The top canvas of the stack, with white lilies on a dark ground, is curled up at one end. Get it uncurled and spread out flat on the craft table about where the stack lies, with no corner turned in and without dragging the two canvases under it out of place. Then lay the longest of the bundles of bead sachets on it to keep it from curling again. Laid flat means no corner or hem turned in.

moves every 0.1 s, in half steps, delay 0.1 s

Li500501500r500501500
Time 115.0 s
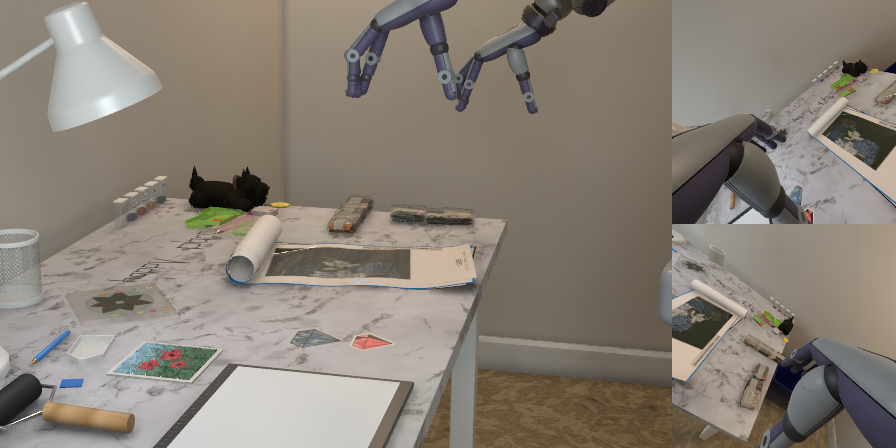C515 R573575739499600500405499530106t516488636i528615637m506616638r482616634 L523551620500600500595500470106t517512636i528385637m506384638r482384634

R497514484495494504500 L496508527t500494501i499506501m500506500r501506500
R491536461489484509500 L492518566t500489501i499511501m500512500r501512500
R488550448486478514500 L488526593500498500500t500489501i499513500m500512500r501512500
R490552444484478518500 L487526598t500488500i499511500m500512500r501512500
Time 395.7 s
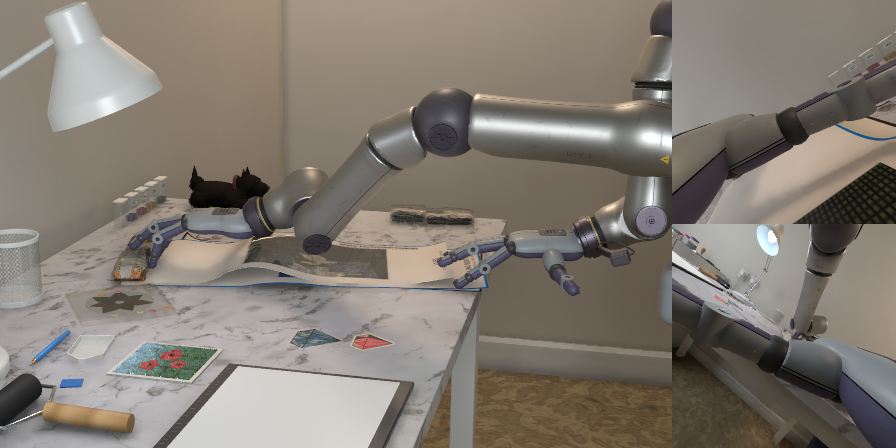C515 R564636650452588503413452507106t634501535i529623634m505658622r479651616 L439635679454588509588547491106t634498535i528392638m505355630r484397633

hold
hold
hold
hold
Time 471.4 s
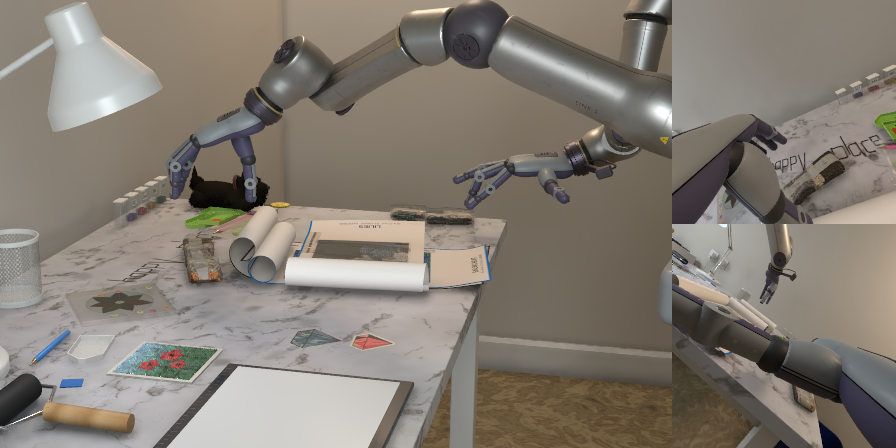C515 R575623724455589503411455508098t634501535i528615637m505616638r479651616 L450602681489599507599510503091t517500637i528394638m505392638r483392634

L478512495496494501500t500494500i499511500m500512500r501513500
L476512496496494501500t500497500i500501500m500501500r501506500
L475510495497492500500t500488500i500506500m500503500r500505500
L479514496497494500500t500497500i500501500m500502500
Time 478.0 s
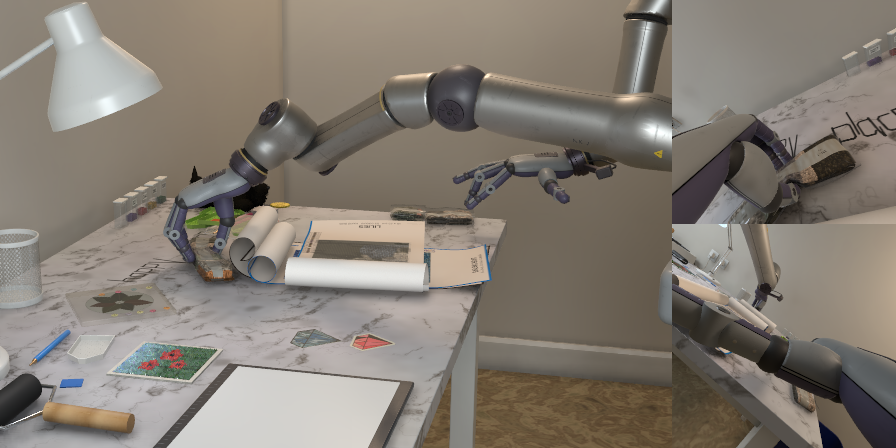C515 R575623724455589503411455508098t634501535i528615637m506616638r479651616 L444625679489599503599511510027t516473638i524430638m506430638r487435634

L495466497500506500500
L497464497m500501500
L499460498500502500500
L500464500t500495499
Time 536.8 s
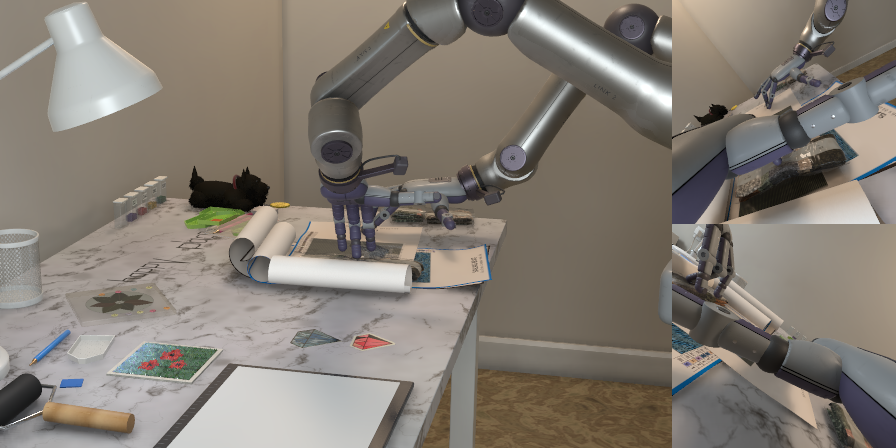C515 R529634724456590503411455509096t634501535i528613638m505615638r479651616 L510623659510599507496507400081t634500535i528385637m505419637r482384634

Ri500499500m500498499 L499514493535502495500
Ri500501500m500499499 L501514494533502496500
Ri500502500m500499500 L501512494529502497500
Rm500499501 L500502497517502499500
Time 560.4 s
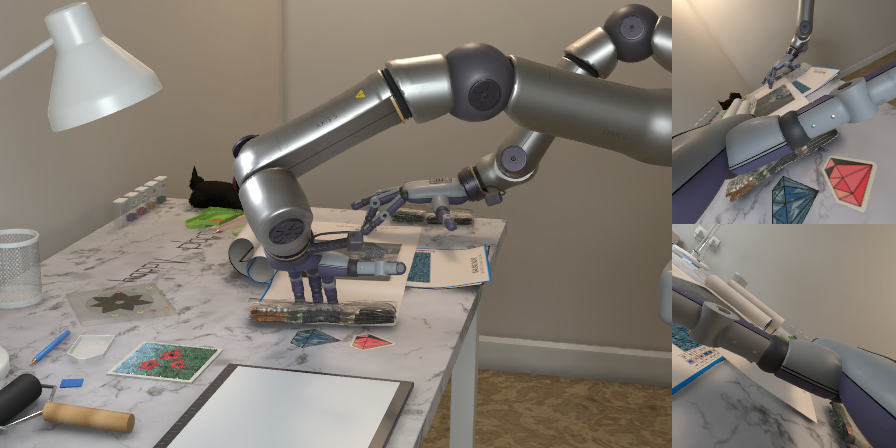C515 R529634724456590503411456509100t634501535i529617636m505618637r479651616 L495629603511599513493513401106t634500535i528384637m506369635r482384634

Rm500491503
Rm500490502
Rm500490501
Rm500491500
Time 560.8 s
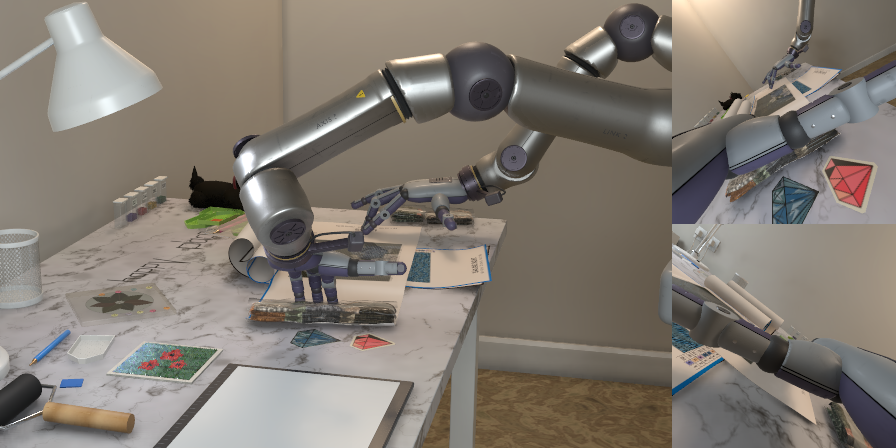C515 R529634724456590504411455508098t634501535i528615637m505616639r479651616 L495629603511599513493513401106t634500535i528384637m506369635r482384634

Rm500493500
Rm500494499
Rm500493500
hold
Rm500492501
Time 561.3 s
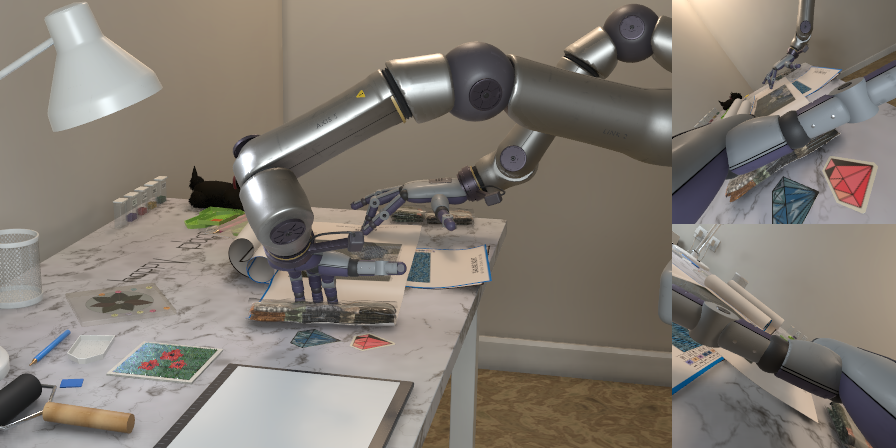C515 R529634724456590503411456508099t634501535i529616637m505616637r479651616 L495629603511599513493513401106t634500535i528384637m506369635r482384634

Rm500491502
hold
Rm500490503 L500500503
L499496508
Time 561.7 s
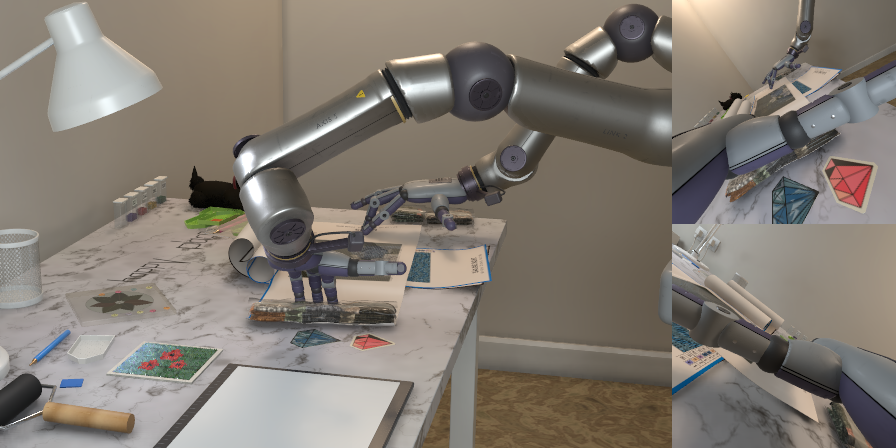C515 R529634724456590503411456508099t634501535i529616637m505616638r479651616 L495629604511599513493513401106t634500535i528384637m505369635r482384634

Rm500491503 L503494513500502500500
L505494516500504500500
Rm500491502 L517496514500508500500
Rm500491501 L532500510500514500500
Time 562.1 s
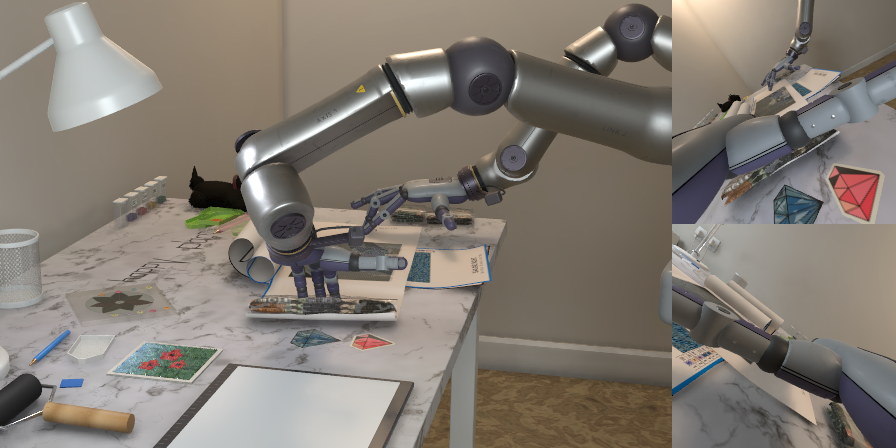C515 R529634724456590504411455508098t634501535i528615637m505616639r479651616 L497628607511599512490513401106t634500535i528385637m506369635r482384634

Rm500491500 L543502506500516500500
Rm500493500 L547504500500518500500
Rm500493499 L538504500500516500500
Rm500493500 L517502499
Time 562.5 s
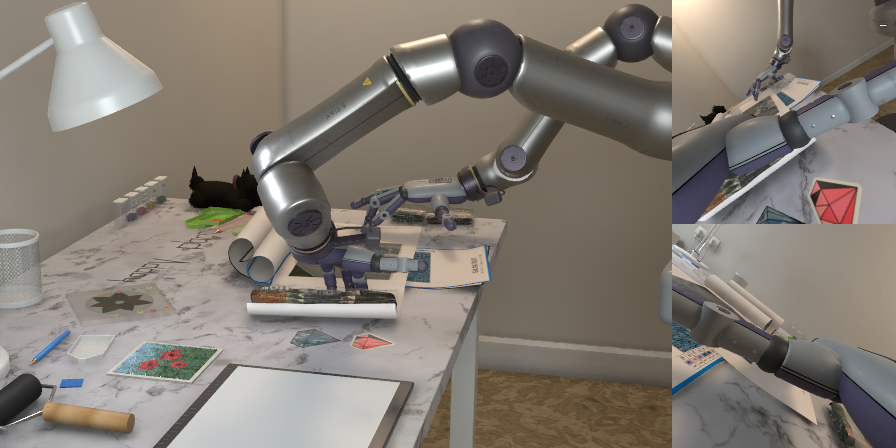C515 R529634724456590504411456508098t634501535i528616637m506616637r479651616 L506629607512599511478513403106t634500535i528385637m505369635r482384634

hold
Rm500495501
Rm500498501
Rm500499501
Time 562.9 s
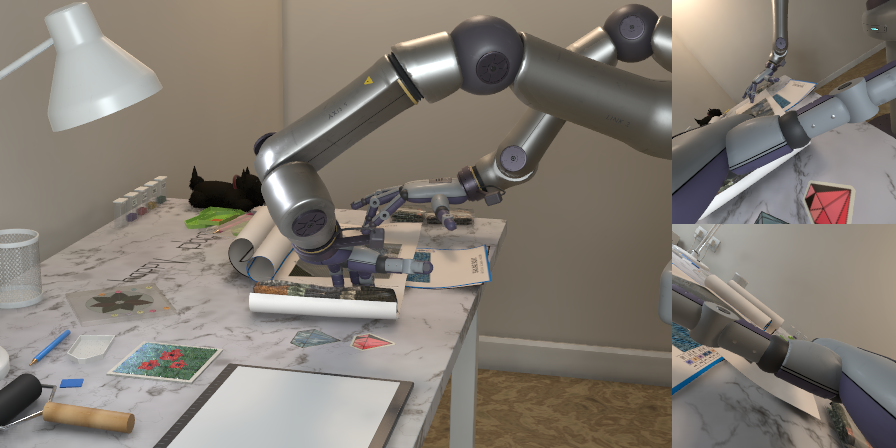C515 R529634724456590503411456508099t634501535i529616637m505617637r479651616 L506629607512599511477513404106t634500535i528385637m506369635r482384634

Rm500498502
Rm500496503
Rm500494503
Rm500492503
Rm500491502
Rm500489501
Rm500491500
Rm500492500
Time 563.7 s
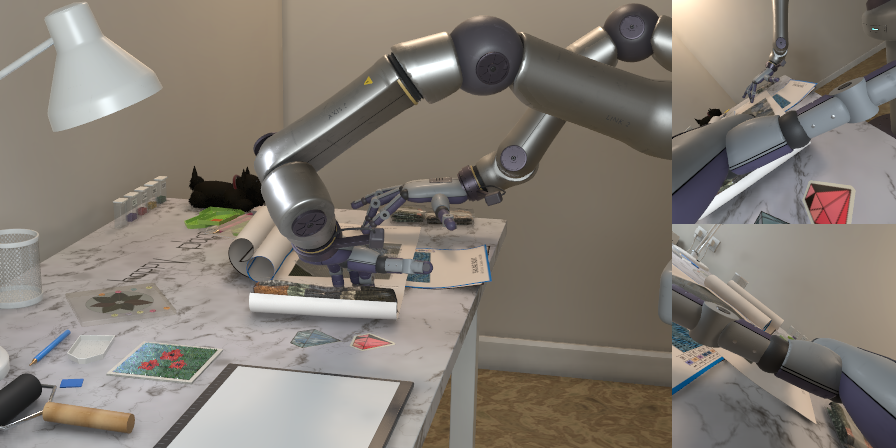C515 R529634724456590504411455508099t634501535i528616637m505617638r479651616 L506629607513599511477513404106t634500535i528385637m505369635r482384634

Rm500492500
Rm500491500
Rm500490501
Rm500489501
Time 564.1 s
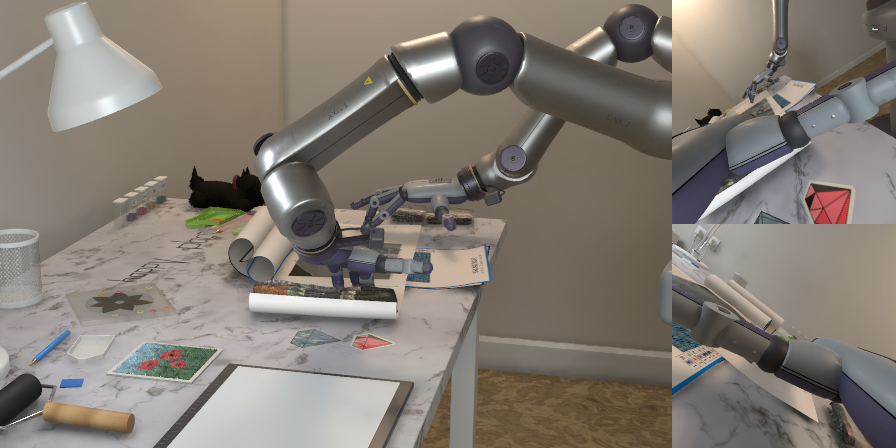C515 R529634724456590503411456508099t634501535i529616637m505616637r479651616 L506629607513599511477513404106t634500535i528385637m505369635r482384634

Rm500489502
hold
Rm500490503
hold
hold
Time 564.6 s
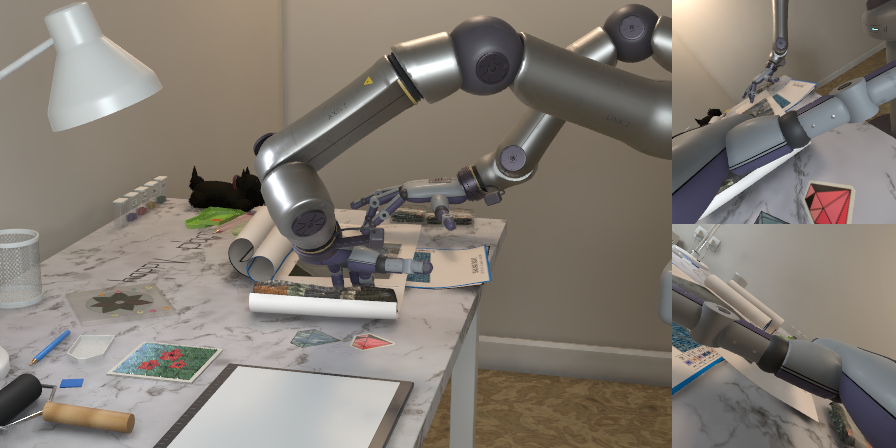C515 R529634724456590503411456508098t634501535i528616637m506616638r479651616 L506629607513599511477513404106t634500535i528385637m506369635r482384634

hold
hold
hold
Rm500490501
hold
Rm500491500
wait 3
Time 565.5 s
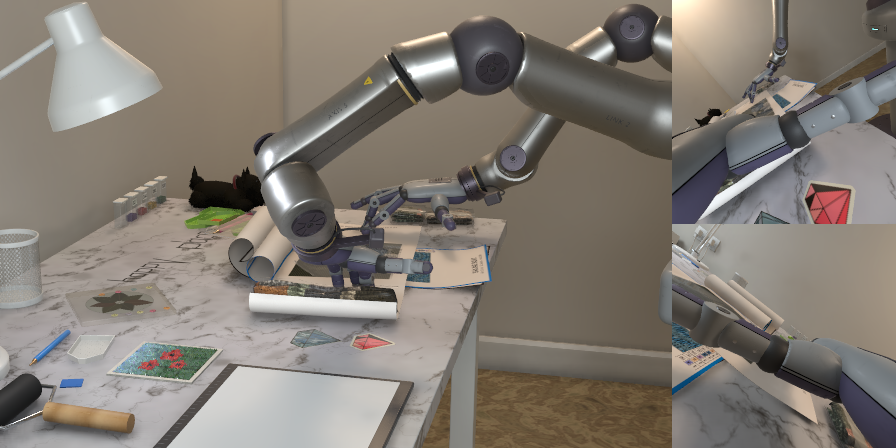C515 R529634724456590503411456508098t634501535i528616637m505616637r479651616 L506629607513599511477513404106t634500535i528385637m505369635r482384634

hold
Rm500491502
hold
Rm500491503
Rm500490503
hold
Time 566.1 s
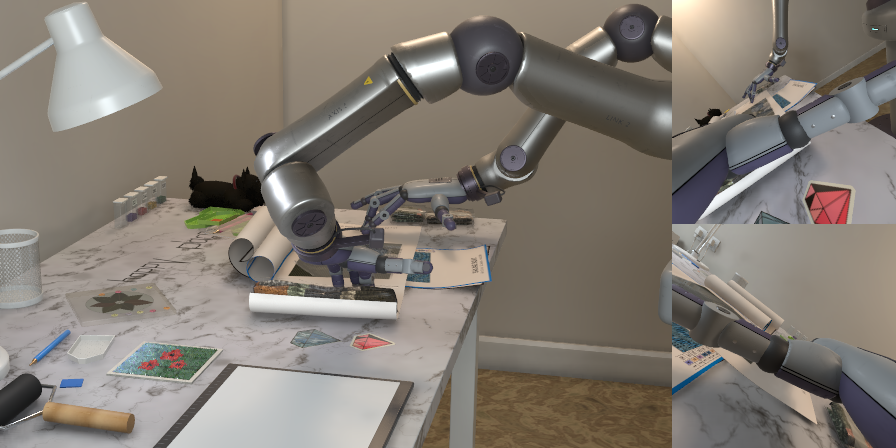C515 R529634724456590504411455508098t634501535i528615637m505616639r479651616 L506629607513599511477513404106t634500535i528385637m506369635r482384634

Rm500490502
Rm500490501
Rm500491500
Rm500492500
Rm500493500
hold
hold
Rm500492501
hold
Rm500491502
hold
Rm500490503
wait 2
Rm500490502
Rm500490501
hold
Rm500491500
hold
Rm500492500
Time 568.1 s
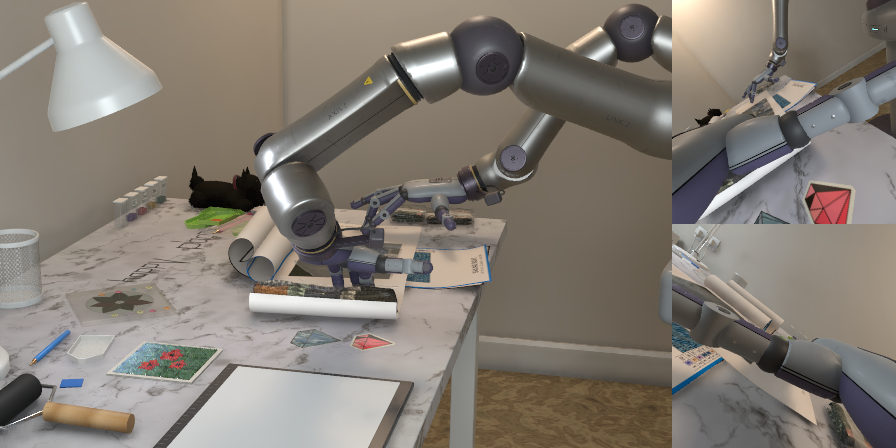C515 R529634724456590504411456508098t634501535i528616637m506616638r479651616 L506629607513599511477513404106t634500535i528385637m505369635r482384634

hold
hold
Rm500492502
hold
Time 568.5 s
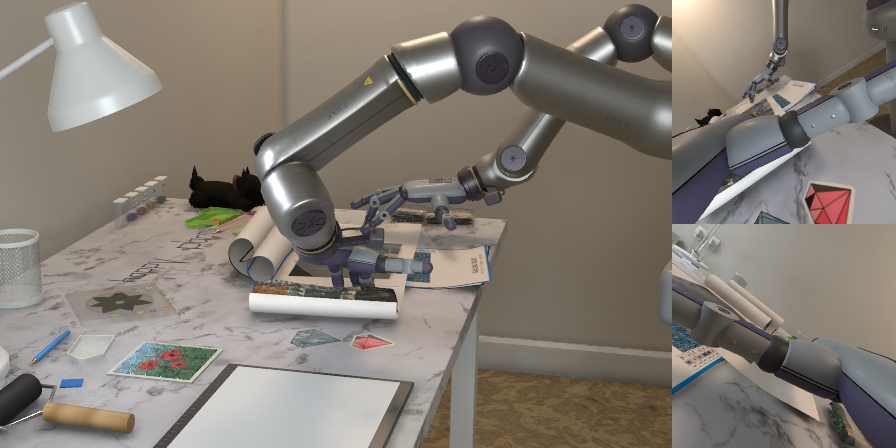C515 R529634724456590503411456508098t634501535i529616637m506616637r479651616 L506629607513599511477513404106t634500535i528385637m505369635r482384634

Rm500491503
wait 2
Rm500491502
hold
Rm500491501
hold
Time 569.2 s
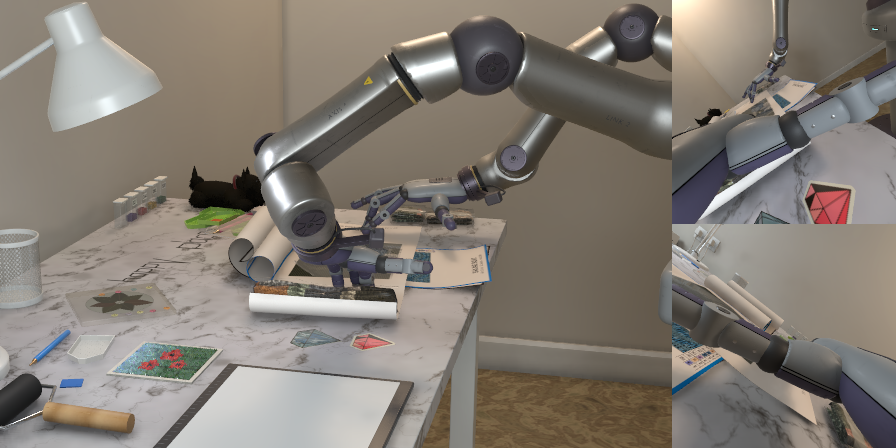C515 R529634724456590504411456508098t634501535i528616637m505616638r479651616 L506629607513599511477513404106t634500535i528385637m506369635r482384634

Rm500491500
Rm500492500
Rm500492500
hold
Rm500492501
Rm500492502
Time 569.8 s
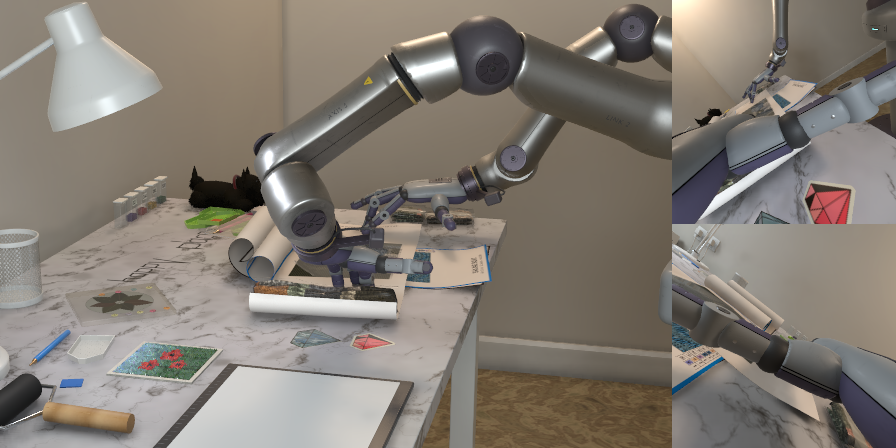C515 R529634724456590503411456508098t634501535i529616637m505616637r479651616 L506629607513599511477513404106t634500535i528385637m506369635r482384634

hold
Rm500491503
Rm500491503
hold
hold
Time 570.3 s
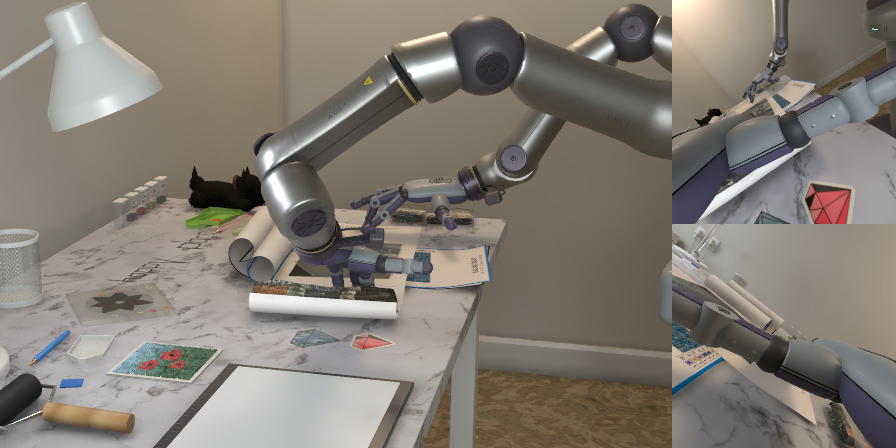C515 R529634724456590504411455508098t634501535i528615637m506616638r479651616 L506629607513599511477513404106t634500535i528385637m505369635r482384634

hold
Rm500492501
Rm500493500
Rm500494499
hold
Rm500494500
hold
Rm500498501
Rm500499501
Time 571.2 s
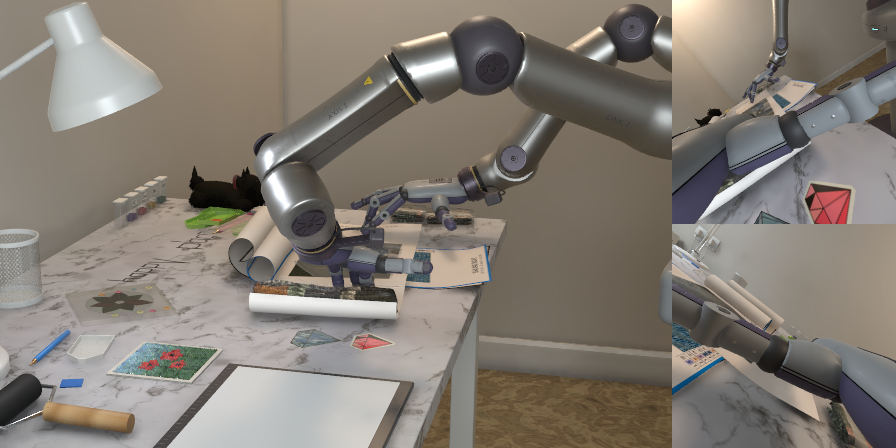C515 R529634724456590503411456509099t634501535i529616637m505616637r479651616 L506629607513599511477513404106t634500535i528385637m505369635r482384634

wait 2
Rm500496502
Rm500494503
Rm500492503
Rm500491503
Rm500490502
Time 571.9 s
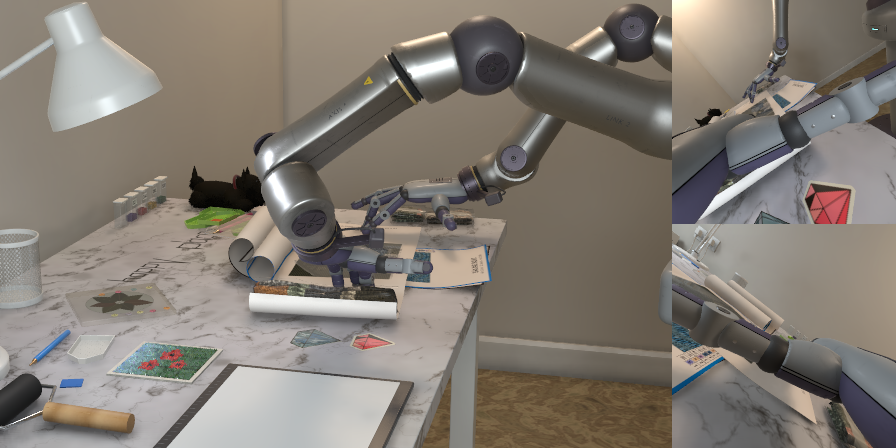C515 R529634724456590504411455508098t634501535i528615637m506616639r479651616 L506629607513599511477513404106t634500535i528385637m506369635r482384634

Rm500490501
hold
Rm500491500
hold
Rm500492500
hold
Rm500491501
hold
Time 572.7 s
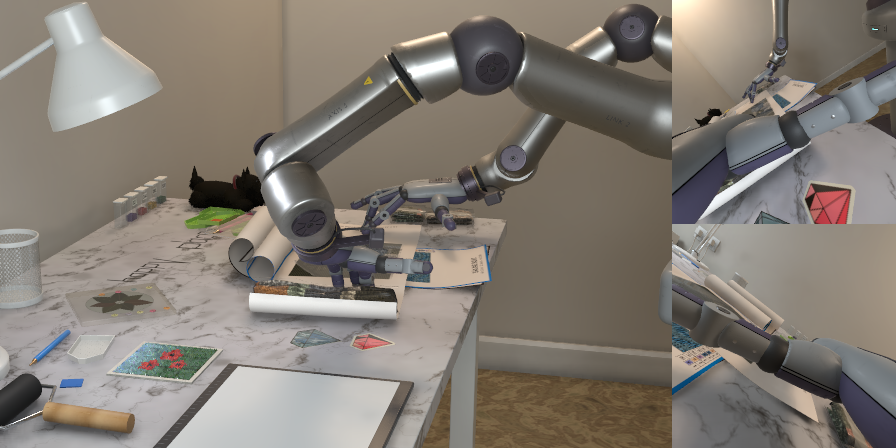C515 R529634724456590503411456508098t634501535i528616637m505616637r479651616 L506629607513599511477513404106t634500535i528385637m505369635r482384634

Rm500491502
Rm500491503
hold
hold
hold
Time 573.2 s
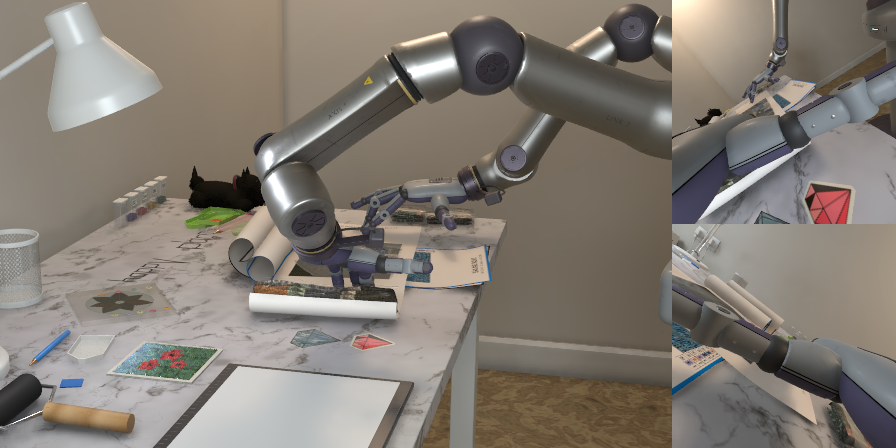C515 R529634724456590504411455508098t634501535i528615637m506616638r479651616 L506629607513599511477513404106t634500535i528385637m505369635r482384634

hold
Rm500491501
hold
Rm500491500
hold
Rm500492500
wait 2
Rm500491502
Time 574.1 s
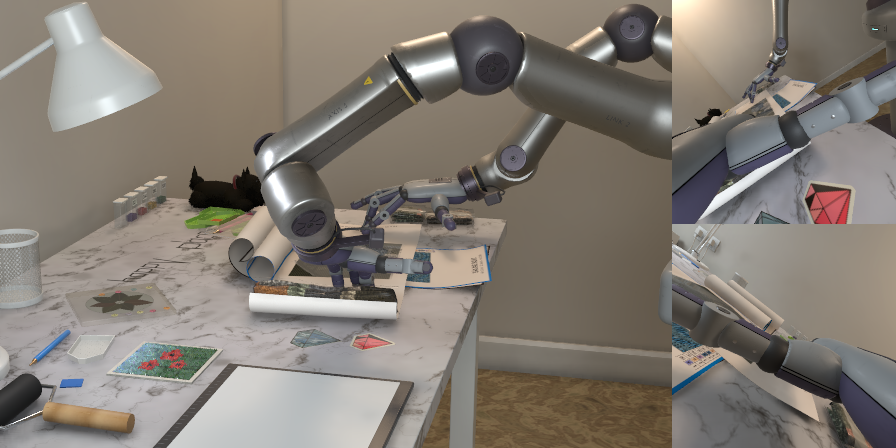C515 R529634724456590503411456508098t634501535i529616637m505616637r479651616 L506629607513599511477513404106t634500535i528385637m505369635r482384634

Rm500491503
hold
Rm500491503
hold
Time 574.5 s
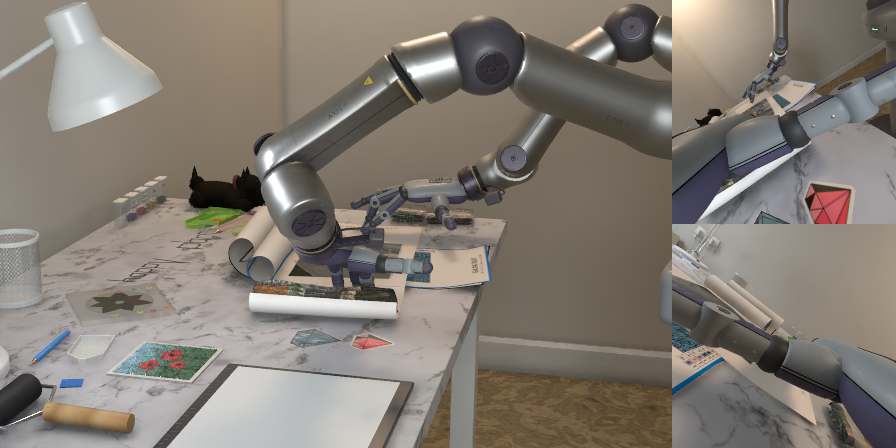C515 R529634724456590504411455508098t634501535i528615637m506616638r479651616 L506629607513599511477513404106t634500535i528385637m506369635r482384634

Rm500492502
Rm500492501
Rm500493500
hold
Rm500494499
Rm500493500
hold
Rm500496501
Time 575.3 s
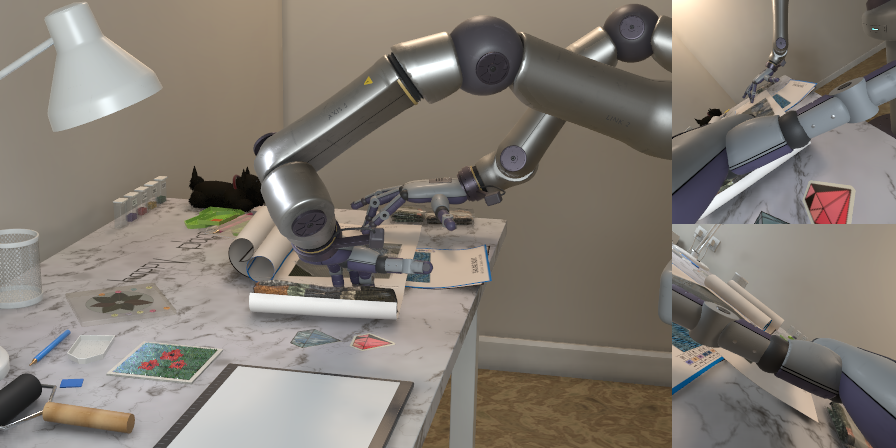C515 R529634724456590503411456509099t634501535i529616637m505616637r479651616 L506629607513599511477513404106t634500535i528385637m505369635r482384634

Rm500499501
hold
hold
Rm500497502
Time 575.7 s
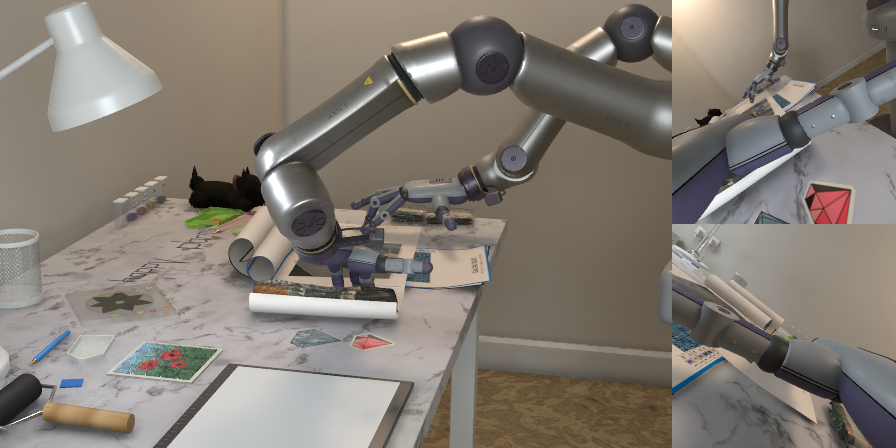C515 R529634724456590503411456509100t634501535i529617637m506618637r479651616 L506629607513599511477513404106t634500535i528385637m506369635r482384634

Rm500495503
Rm500494503
Rm500492503
Rm500491502
Rm500490501
Rm500491500
Rm500493500
Rm500493500
Rm500492500
Rm500491500
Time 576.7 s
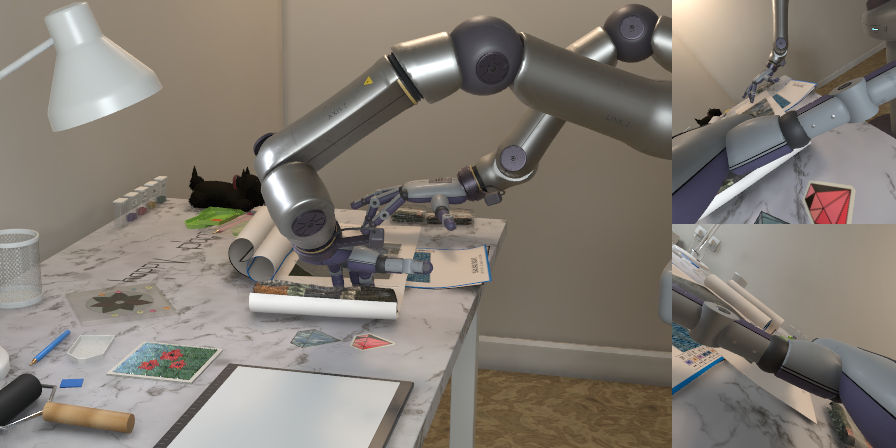C515 R529634724456590503411456509099t634501535i529616637m506617637r479651616 L506629607513599511477513404106t634500535i528385637m506369635r482384634

Rm500490501
Rm500494502
Rm500496502
Rm500495503
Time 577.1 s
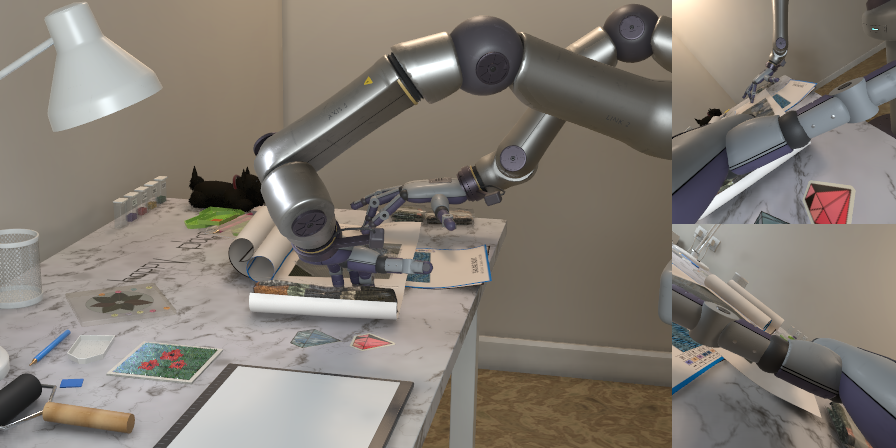C515 R529634724456590503411456509099t634501535i529616637m506616637r479651616 L506629607513599511477513404106t634500535i528385637m506369635r482384634

Rm500494503
Rm500493503
Rm500492502
Rm500491501
Rm500491500
Rm500493500 L494502502500498500500
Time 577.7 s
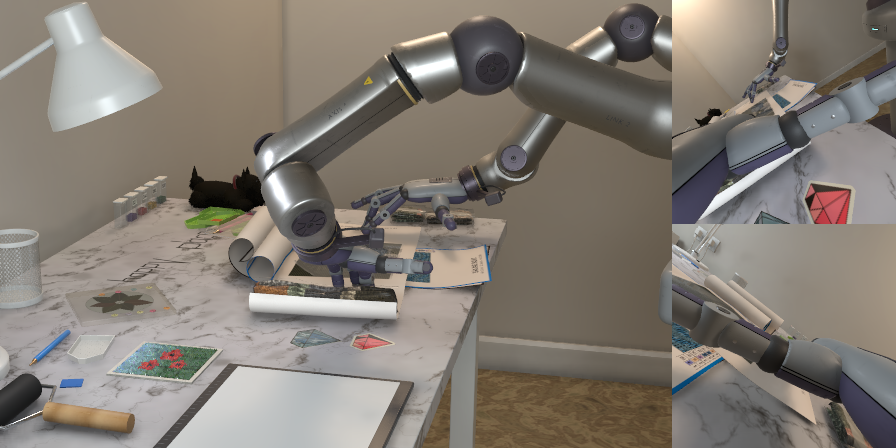C515 R529634724456590504411455508098t634501535i528615637m505616638r479651616 L506629607513599511477513404106t634500535i528385637m506369635r482384634

Rm500493500 L483500504500494500500
Rm500492500 L475500505500492500500
L474498503500490500500
Rm500491501 L474498503500490500500
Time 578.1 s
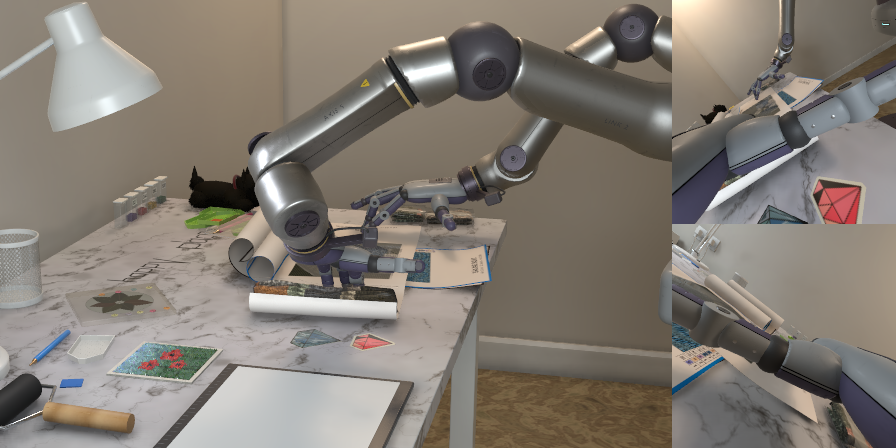C515 R529634724456590503411456509099t634501535i529616637m505616637r479651616 L502629608512599511483513402106t634500535i528385637m506369635r482384634

Rm500494502 L474500503500490500500
Rm500496502 L480500504
L491500502500498500500
Rm500494503
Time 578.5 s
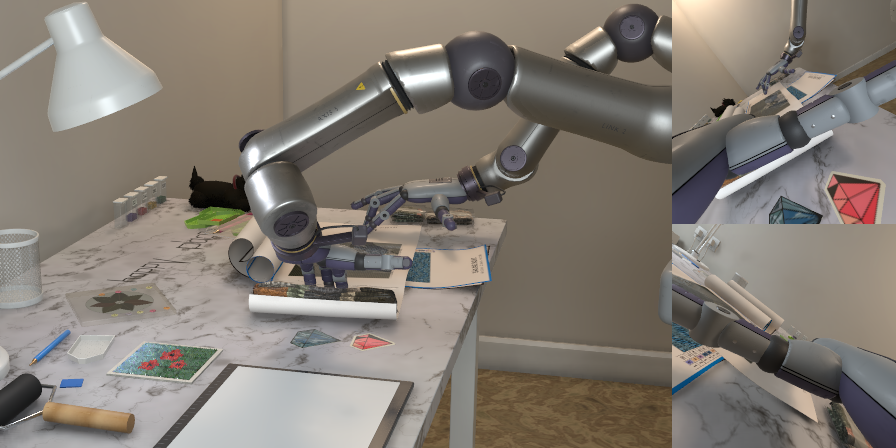C515 R529634724456590503411456509099t634501535i529616637m505617638r479651616 L498628608512599512487513402106t634500535i528385637m505369635r482384634

hold
Rm500492503
Rm500491502
Rm500491500
Rm500493500
Rm500494499
Rm500493500
Rm500492500
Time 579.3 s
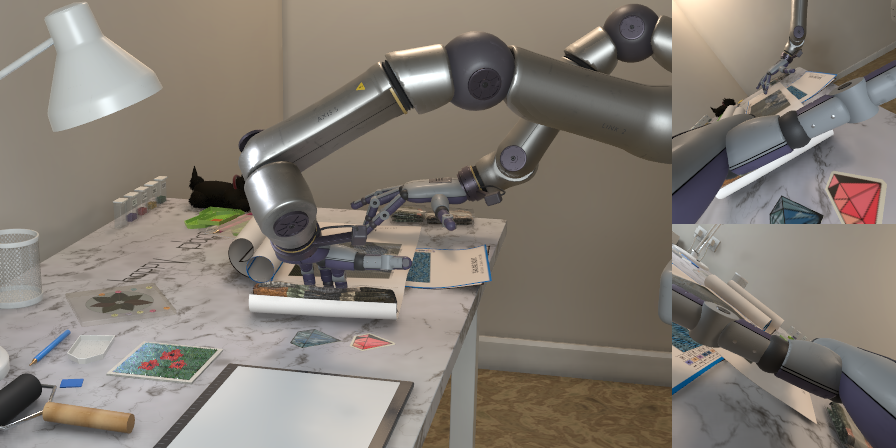C515 R529634724456590504411456509099t634501535i529616637m506617637r479651616 L498629609512599512487513402106t634500535i528385637m505369635r482384634

Rm500495501
Rm500498501
Rm500499501
hold
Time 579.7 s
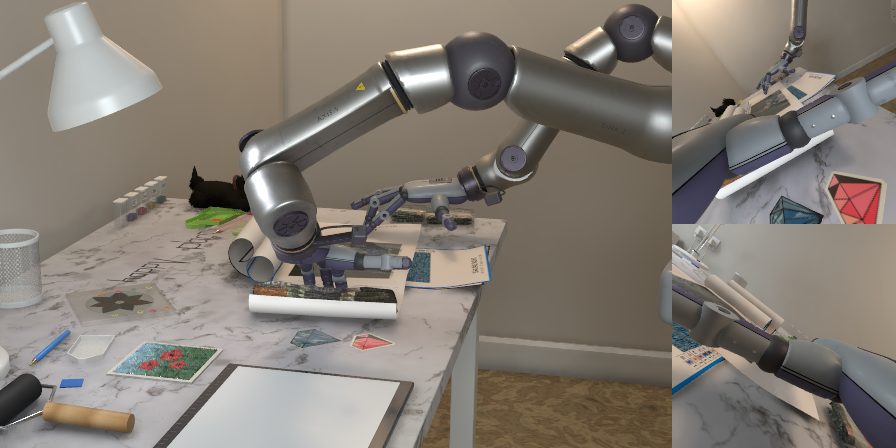C515 R529634724456590503411456509099t634501535i529617637m505617637r479651616 L498628609512599512487513402106t634500535i528385637m505369635r482384634

Rm500497502
Rm500495502
Rm500493503
Rm500491503
Rm500490502
Rm500489501 L500500500
hold
Rm500490500
hold
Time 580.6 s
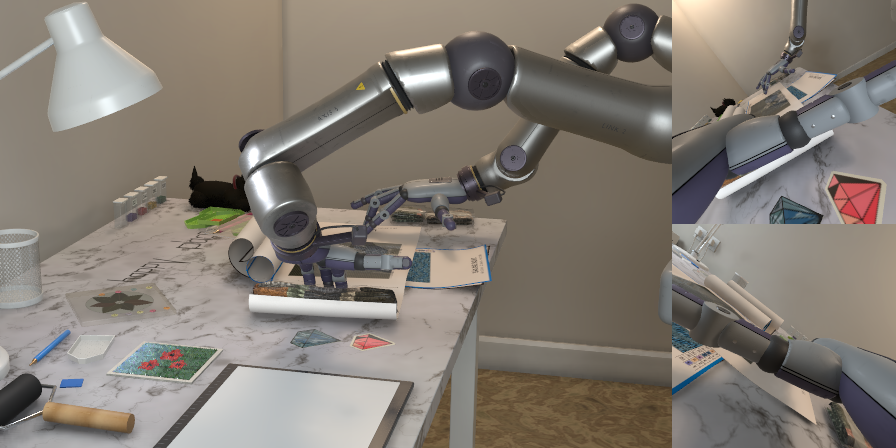C515 R529634724456590504411456508098t634501535i528616637m506616638r479651616 L498628608512599512487513402106t634500535i528385637m506369635r482384634

hold
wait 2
Rm500490502
hold
hold
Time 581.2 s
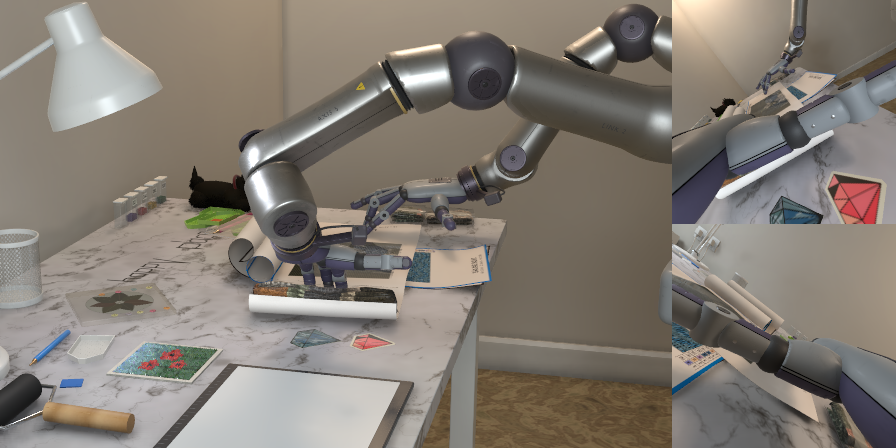C515 R529634724456590503411456508098t634501535i528616637m506616637r479651616 L498628608512599512487513402106t634500535i528385637m506369635r482384634

Rm500490503
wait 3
Rm500490501
Rm500491500
Rm500493499
Rm500494499
Rm500493500
